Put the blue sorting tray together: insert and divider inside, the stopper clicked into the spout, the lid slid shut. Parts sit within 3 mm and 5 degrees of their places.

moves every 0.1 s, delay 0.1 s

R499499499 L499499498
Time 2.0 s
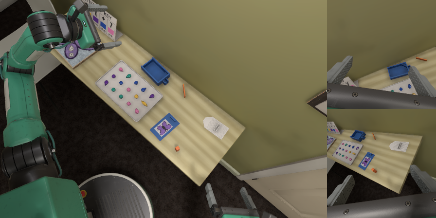C569 R545682249490559580595529491110e536712139 L456647374563557553537538415110e360683357

L501503500
R500499498500500500460 L503510502499499500460
R500499498500500500460 L507523505496497499460
R500499499500500500460 L511537508494495498460
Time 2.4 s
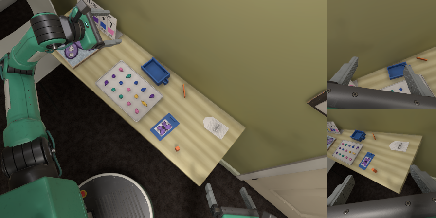C569 R545682249490560580595529491110e536712139 L458652375563558552538536415070e359686357

R499499499 L514548510493494498460
L515552511493493498477
R499499498500500500460 L515552511493493498500e494510493
R500499498501500500460 L515553511492494498500
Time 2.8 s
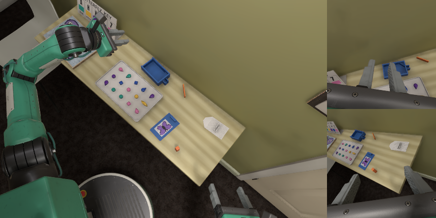C569 R545682249489560580595529491069e536712139 L465673380559562552547526416027e357693353

R500499498501500500463 L516554512492494498500
R499500499 L516553512492493498500
L516553512492493499500
L516553512492494498500e502497502
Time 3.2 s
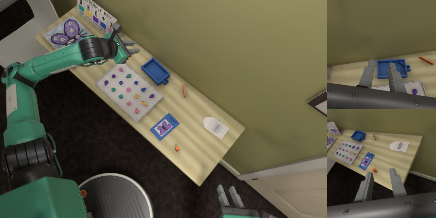C569 R545682249489559580595529491032e536712139 L472696386556567550556514418027e356696352

L515551512493494498500
L515551511493493498500
L513545510493494498500
L511538509494495499500
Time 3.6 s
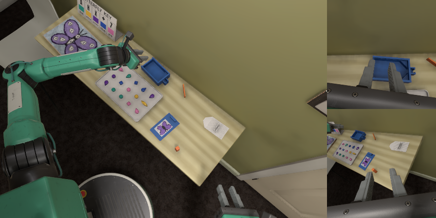C569 R545682249490559580595529491032e536712139 L478715391553570548563505423027e357695353

L508526506496497499500
L505516503498498499500e507499503
L502508501
hold
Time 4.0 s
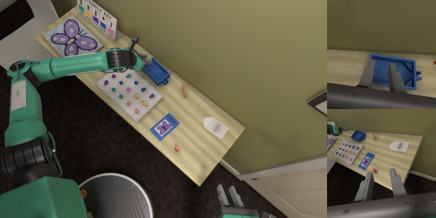C569 R545682249489559580595529491032e536712139 L481726394552572547566501425027e361695354

hold
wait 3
R499498497 L498497498
hold
hold
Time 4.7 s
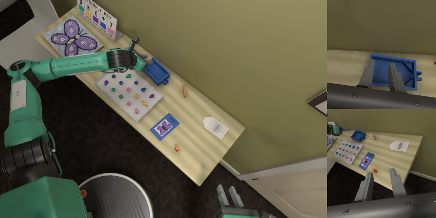C569 R545682249489559580595529491032e536712138 L481726394552572546566501425027e361695354

L500498498
hold
L499499499
L498504502
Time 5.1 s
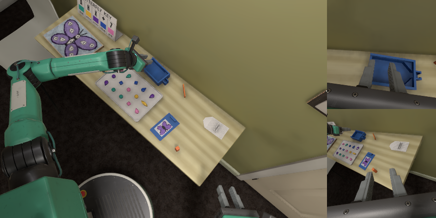C569 R545682249489559580595529491032e536712138 L481726393552572546566501425027e361695354

L497511505499500500500
L496522511
L495529514500499500500
L496530512500499500500
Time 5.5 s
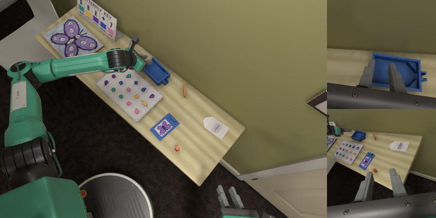C569 R545682249489559580595529491032e536712138 L480733397552572546566500425027e360698353

L497525508
L498518503
L499510500
L499504499
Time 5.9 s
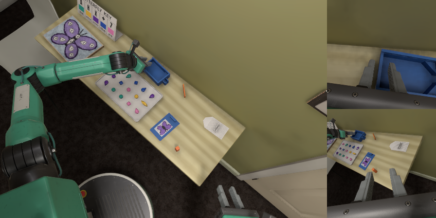C569 R545682249489559580595529491032e536712138 L480742400551572546567500426027e361702351

hold
hold
hold
L500498499500500500474
hold
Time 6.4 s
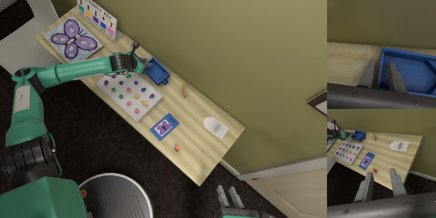C569 R545682249489559580595529491032e536712138 L479744400551572546567500426027e361703351

hold
hold
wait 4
L499492498
L500484497
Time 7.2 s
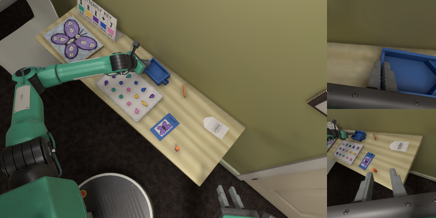C569 R545682249489559580595529491032e536712138 L480744400551572546567500426005e361702351

L505472490500502499500e502485508
L512464480500505499500
L520468467500509500500
L526477458500512500500
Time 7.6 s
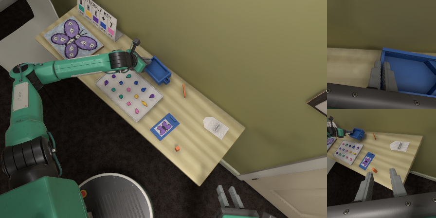C569 R545682249489559580595529491032e536712138 L482734397553572545565500424005e361697354

L529488452500513500500
L530494451500513499500
L531497451499514499500
L531498451499514499500
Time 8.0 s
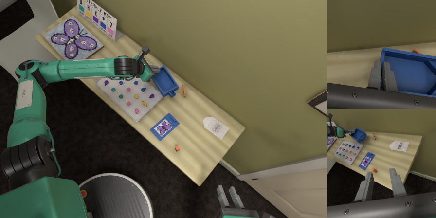C569 R545682249489559580595529491032e536712138 L495729376561572534548500412005e371700356

L530498450500514500500
L530499450500514500500
L530498450500514499500
L530498450499514499500
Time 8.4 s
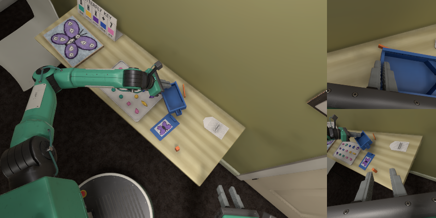C569 R545682249489559580595529491032e536712138 L507728358565572522532501405005e380708355

L530498450499514499500
L529499451500513500500
L529499451500513500500
L529498451500514500500
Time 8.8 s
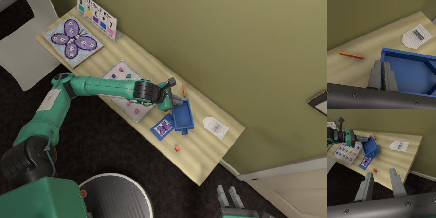C569 R545682249489559580595529491032e536712138 L520728338569572509513500401005e395717352

L529499450500514499500
L529502451500513499500
L527508454499512500500
L524513458499512500500
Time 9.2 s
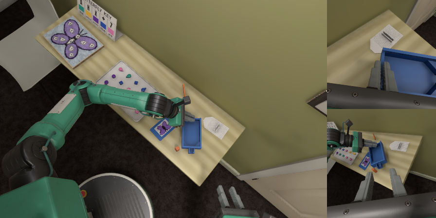C569 R545682249489559580595529491032e536712138 L534729315569572494491501400005e415725345

L517520469500509500500
L510523480500505500500
L503519491
L500513497
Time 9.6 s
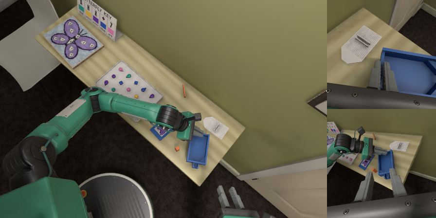C569 R545682249489559580595530491032e536712138 L541738304568572487480501402005e420729341

L499509499
L499507500
L499507500
L499507500
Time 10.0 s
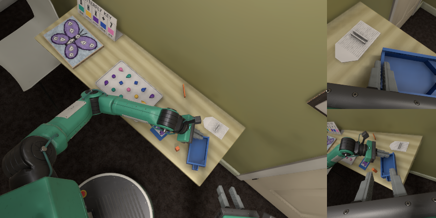C569 R545682249489559580595530491032e536712138 L541742304568572486480500402005e419730340

hold
hold
hold
L499499499500501500500
L499500499500501500521
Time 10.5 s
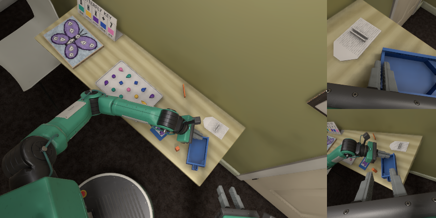C569 R545682249489559580595530491032e536712138 L541744304568572486480500402005e418731340

hold
hold
hold
hold
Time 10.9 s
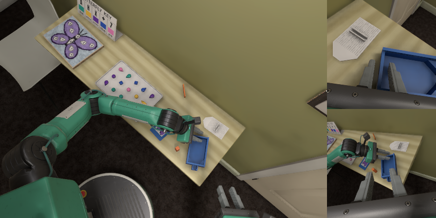C569 R545682249489559580595530491032e536712138 L541744303568572486479500402026e418731340

L499498500
hold
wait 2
L500492499
L500483499
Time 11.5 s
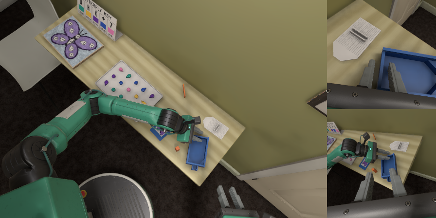C569 R545682249489559580595530491032e536712138 L540744304568572486479500402026e418730340

L500473500
L499468500
L499473499
L499482499
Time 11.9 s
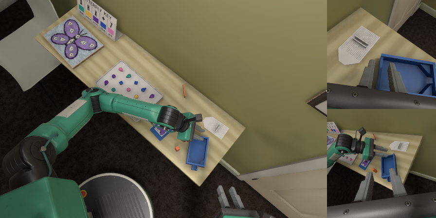C569 R545682249489559580595530491032e536712138 L541734304568572486479500402026e421728342

L499492500
hold
hold
hold
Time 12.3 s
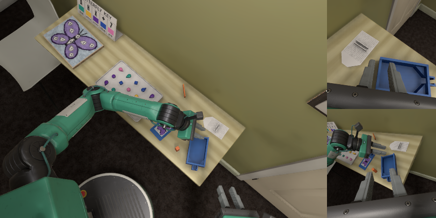C569 R545682249489559580595530491032e536712138 L540730304568572486479500402026e423726343

hold
hold
hold
L500500500
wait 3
B500499504
B501496515
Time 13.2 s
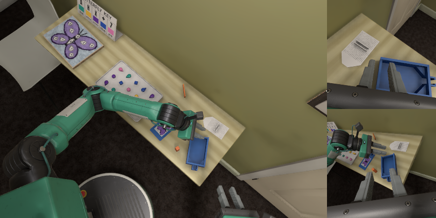C569 R545682249489559580595530491032e536712139 L540730304568572486480500402026e422726342

B503491530
L499499499 B505486546
B507482558
B508480567
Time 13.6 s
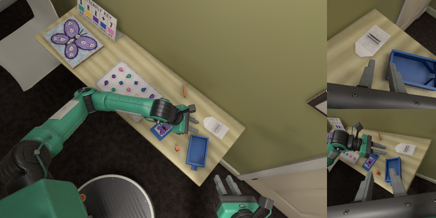C569 R542682261480559578596530503032e547712151 L531730315569572494492500400026e409726339

B508478571
B508478573
B508480569
B507483561
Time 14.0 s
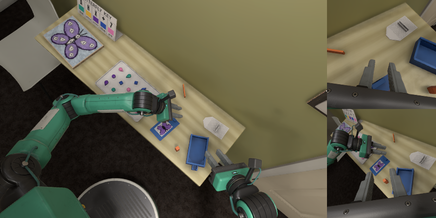C569 R536682278466559573593530520032e559712168 L515730329569572507510500400026e393726332

R499499500 B505485549
B503489535
B502495519
hold
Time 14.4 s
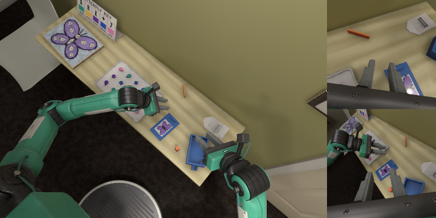C569 R529682290457559568590530532032e567712185 L502730338567572515522500403026e379726324

hold
hold
hold
R500500499
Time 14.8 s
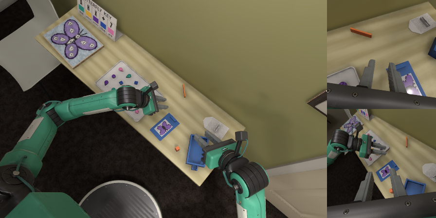C569 R529682291456559568590529532032e568712187 L501730338567572516523500403026e378726323

R502503501500502499500
R504508503499505499500
R508517507498509498500
R513525511498513496500
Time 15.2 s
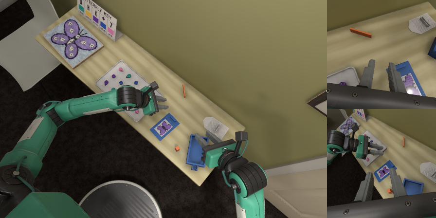C569 R530684292460560569592529528032e568713186 L501730338567572516523500403026e378726323

R516530513497516495500
R517531513497517495500
R517531513497517495500
R517531513497517495500
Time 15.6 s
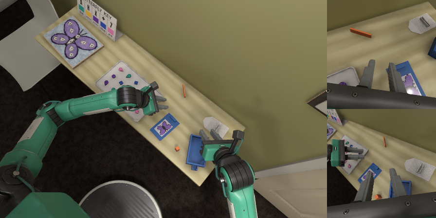C569 R538699298483566573597522502032e566716185 L501730338567572516523500403026e378726323

R517531513497517495500
R517531513497517494500
R517531512497518494500
R517530512497518495500
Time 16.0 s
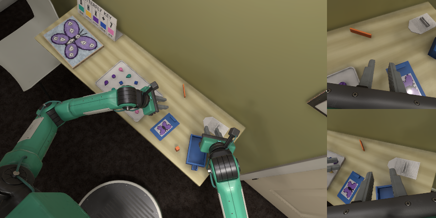C569 R545710303504569572597515480032e563719186 L501730338567572516523500403026e378726323

R517530511496517495500
R517530511496517495500
R517530511497517495500
R516528510498516495500
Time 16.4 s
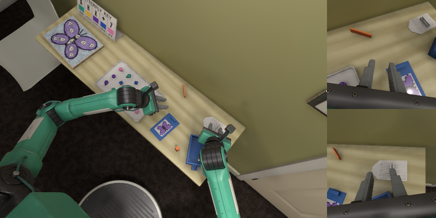C569 R552724308526572564589507456032e559723191 L501730338567572516523500403026e378726323

R513523508498513496500e493502512
R510518506498510497500e501494510
R507512504499507498500e505491507
R504508502499505498500e504492505
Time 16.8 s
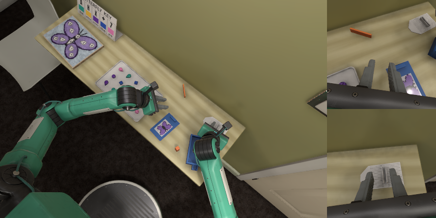C569 R557733312541572556581501441032e557724195 L501730338567572516523500403026e378726323

R502502500
hold
hold
R500499499
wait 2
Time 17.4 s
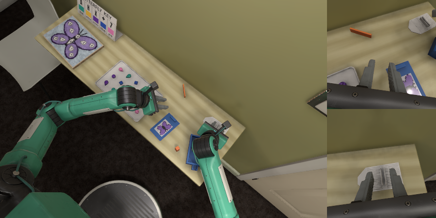C569 R558735313543572555579499438032e558722197 L501730338567572516523500403026e378726323

hold
hold
R499499500
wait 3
R501503500e502498500
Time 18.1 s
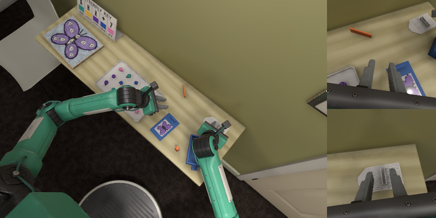C569 R558735313543572555579499438032e558722197 L501730338567572516523500403026e378726323

R503508502e504495500
R505516505e505493500
R506521506500500501500e502497501
R504522505
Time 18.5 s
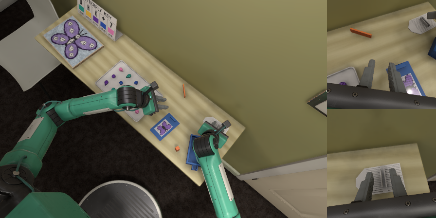C569 R559740315543572555579499438032e559720197 L501730338567572516523500403026e378726323

R502518503
R500513500
R500508499
R500503499
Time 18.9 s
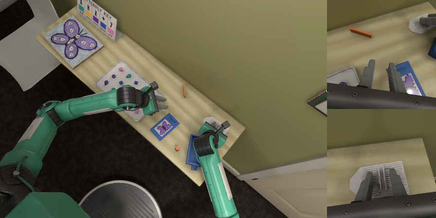C569 R560747316543572555579500438032e558722196 L501730338567572516523500403026e378726323

hold
hold
hold
R500499499500500500468
hold
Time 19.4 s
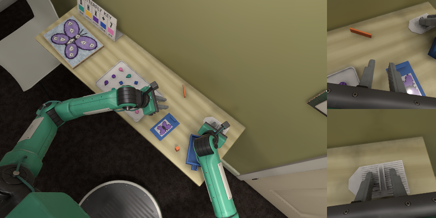C569 R560747316543572555579500438031e558722196 L501730338567572516523500403026e378726323

hold
hold
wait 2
L501499500500498500500
L504499502500494500500
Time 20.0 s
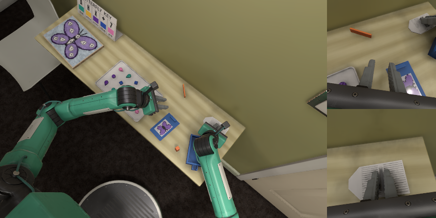C569 R560747316543572554579500438011e558722196 L501730339567572516523500403026e378726323

L508500505500489500500
L510500508500485500500
L511500510499482501500
L511500510499480501500
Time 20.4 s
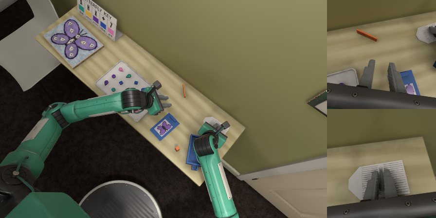C569 R560747316543572554579500438011e558722196 L505731342562573529543499410026e386729322

L512500509500480501500
L511500509500481500500
L511500509500481500500e528501497
L510501509499480500500e525491505
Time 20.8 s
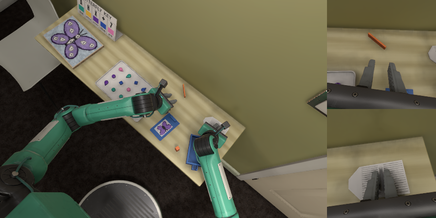C569 R560747316543572554579500438011e558722196 L510731346551574544566499425026e398731320

L510500509499480501500e523482513
L509500509499480501500e523478515
L509501508500481501500e524477513
L510500508500481500500e525476512
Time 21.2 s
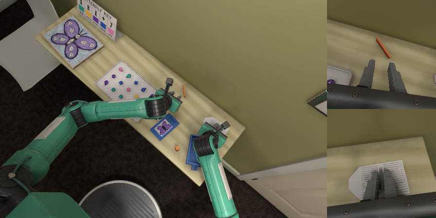C569 R560747316543572554579500438011e558722196 L514732350538575554583499444026e405725324

L509500508499481500500e526475511
L509501508499481501500e528475509
L509500508499480501500e530474507
L509500508499481500500e530474505
